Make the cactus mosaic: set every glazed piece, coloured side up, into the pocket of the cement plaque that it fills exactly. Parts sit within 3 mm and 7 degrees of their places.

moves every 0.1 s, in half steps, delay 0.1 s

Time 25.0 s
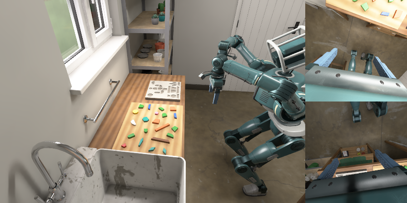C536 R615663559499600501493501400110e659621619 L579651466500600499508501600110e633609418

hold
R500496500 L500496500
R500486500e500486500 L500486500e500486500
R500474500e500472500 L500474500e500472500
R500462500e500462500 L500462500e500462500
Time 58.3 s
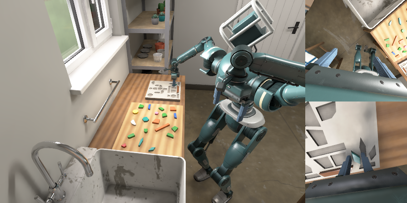C536 R539715612502600500515500599030e600618605 L565612386501600500456501590110e634574364

R500476500e514498497
R497464490
R495460480500498500500
R489472463500494500500
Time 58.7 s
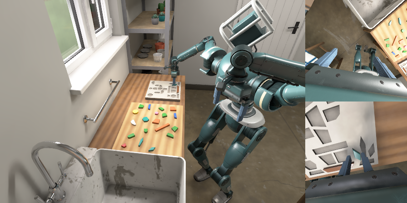C536 R538709611502600500515500599030e602617604 L565612387501600500456501590110e634574364

R484490445500490500500
R477498427500488500500
R474500412500488500500e467504505
R472500402500486500500e461510506
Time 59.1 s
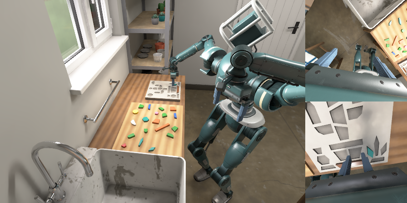C536 R534707598502600500508499600030e600615605 L565612387501600500456501590110e634574364

R473502400500484500500e452512506
R472502398498484501500e442514504
R472500398498484501500
R472500398500484500500
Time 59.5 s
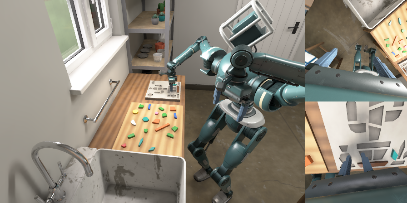C536 R528707576501600501496499600030e590617606 L565612387501600500456501590110e634574364

R474500397500484500500
R474502397498486501500
R474502399498486501500
R476500398498484501500
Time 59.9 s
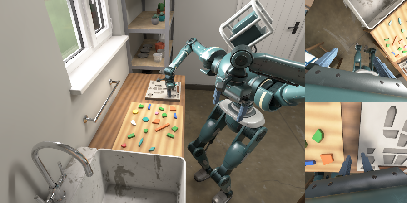C536 R523707554501600501485499599030e571620604 L565612386501600500456501590110e634574364

R475500396498484501500
R477500395500484500500
R478500397500484500500
R478500397498484501500e404510432
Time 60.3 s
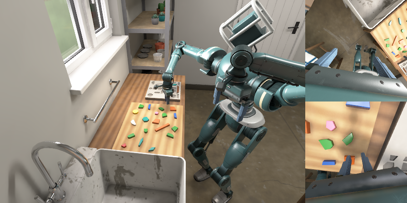C536 R518707531501600501473499596030e548623596 L565612387501600500456501590110e634574364

R479500399498486501500e412508425
R480500396498484501500e417506418
R483502397499484498500e424508410
R480500396498484501500e434508408
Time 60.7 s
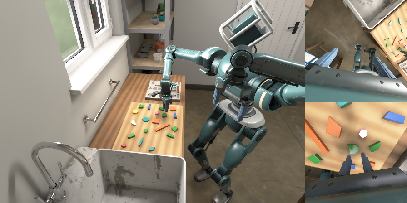C536 R514707508500600501461500592030e529625580 L565612386501600500456501590110e634574364

R481500398498486501500e444506409
R484500405498486501500
R486500418498488501500
R489500432498490501500
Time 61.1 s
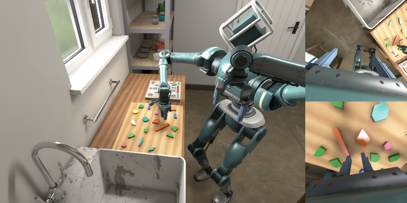C536 R510707487500600500452500588030e516627560 L565612386501600500456501590110e634574364

R491504451500492500500
R495508471
R496510484
R498508492498498501500
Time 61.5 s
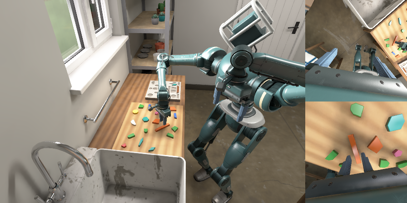C536 R508708478500600501448500585030e512628549 L565612386501600500456501590110e634574364

hold
R500502500500500500500
hold
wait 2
R498506501500498500500
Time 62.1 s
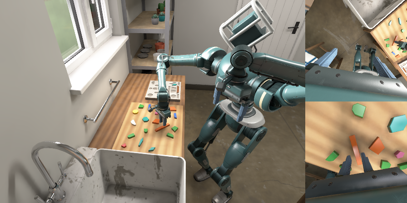C536 R508709477500600500447500585030e512629548 L565612386501600500456501590110e634574364

R496514500
R496522500500498500500
R496526500
R498524501
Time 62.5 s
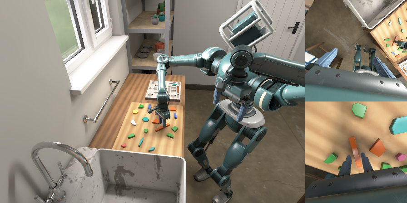C536 R507712477500600500446500584030e512630547 L565612386501600500456501590110e634574364

R498520501
R500516500
R500510500
R500504500
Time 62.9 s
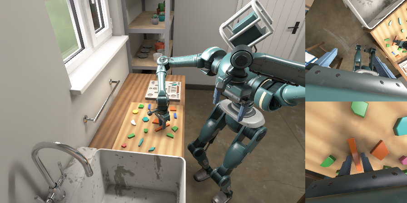C536 R507716477500600500446500584030e512632546 L565612386501600500456501590110e634574364

hold
hold
R500500500500500500470
hold
hold
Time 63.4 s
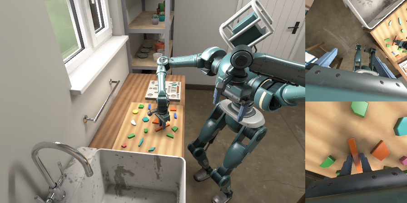C536 R507717477500600500446500584022e512633546 L565612386501600500456501590110e634574364

hold
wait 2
R500494500
R500482500
R500470504500498500500
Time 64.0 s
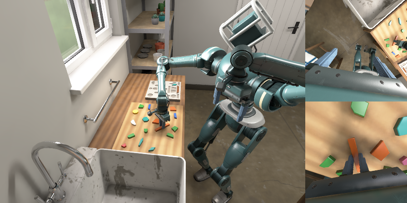C536 R507716477500600500446500584017e512633546 L565612386501600500456501590110e634574364

R502460513500496500500
R505458529500494500500
R508462547500490500500
R510476566500486500500e522480563
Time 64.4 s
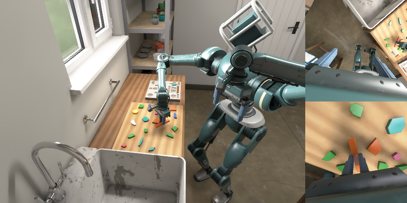C536 R507709480500600500444500583017e513629551 L565612386501600500456501590110e634574364

R515490584500482500500e533480580
R517498597499480498500
R517500601499480498500
R517500603502480499500
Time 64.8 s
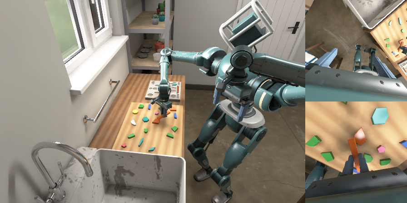C536 R510706498500600499434500575017e520625568 L565613386501600500456500590110e634575364

R518500605502478499500
R517498606500478500500
R517500606500478500500
R518500605502478499500
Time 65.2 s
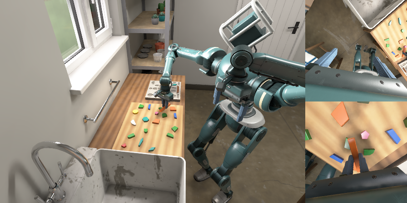C536 R514705520500600499423501563017e537624588 L565612386501600500456500590110e634575364

R518500605502478499500
R517500603500478500500
R517500606500478500500
R516498604500478500500
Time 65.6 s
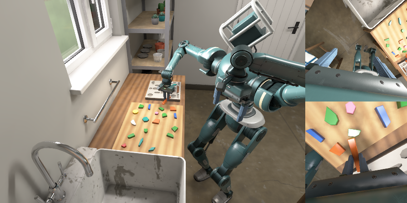C536 R518706543500600499413501550017e558623601 L565612386501600500456500590110e634575364

R517498606502478499500e591492522 Le499500498
R518500605503478501500e585494514
R517500603500478500500e575492507
R517500601500478500500e564488504
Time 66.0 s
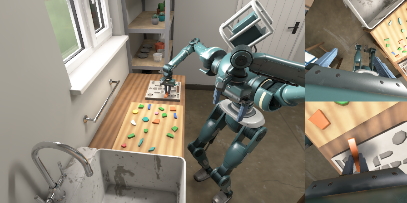C536 R521705566500600500406500535017e578621606 L565612386501600500456501590110e634574364

R516500595500480500500e554492500
R513500581502482499500
R510500564502486499500
R508502547500490500500
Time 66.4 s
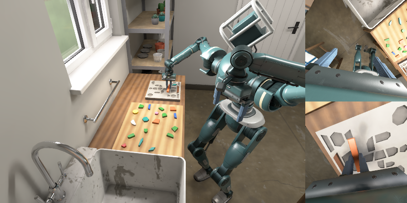C536 R525706586500600500402500521017e590619606 L565613386501600500456501590110e634575364

R505506533500492500500
R503508521
R502510508
R501508502
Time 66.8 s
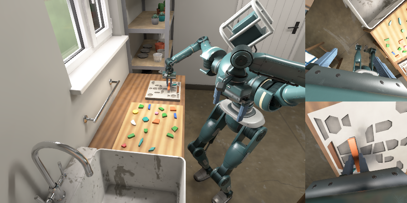C536 R526707594501600500401501515017e592618606 L565612387501600500456501590110e634574364

R500506500
R500504500
hold
hold
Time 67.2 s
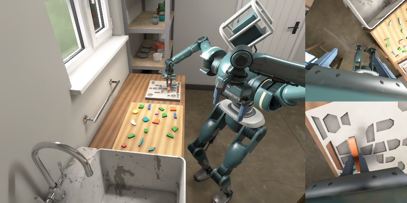C536 R526708595500600500401500515017e592618606 L565612387501600500456501590110e634574364

R500500500
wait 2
R500506500500498500500
R500512500
R500516500e498510501
R500514500e498508501
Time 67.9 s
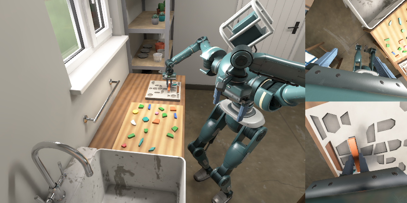C536 R526710595501600500401501514017e591618606 L565612386501600500456501590110e634574364

R500512500
R500512500
R500510500500498500500
R500508500
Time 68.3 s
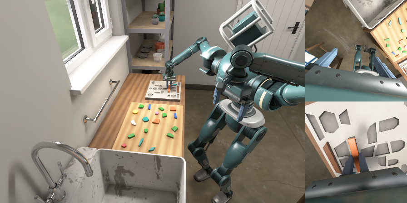C536 R526713595501600500401501514017e590619606 L565612387501600500456501590110e634574364

R502508499
R500506500
R500504500
hold
